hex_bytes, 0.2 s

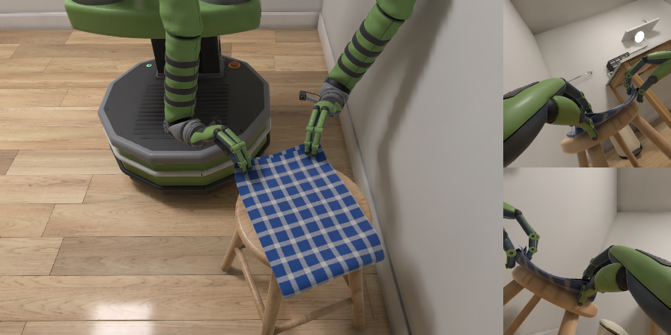R -22 642 568, 60 37 -71, 24 -93 -29, 17, tips 15 26 147, 23 58 143, 6 59 143. L 141 642 628, -28 50 -82, 16 87 47, 19, tips 15 -23 147, 23 -57 144, 6 -58 144. Camera 1105, 0 74 67, 100 0 0

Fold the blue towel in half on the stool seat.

7FD809804800800800FFF81494E7E07E87437BA80079E7DE7F87F6803800800800F6C8077577F97F48707CF8008247E8
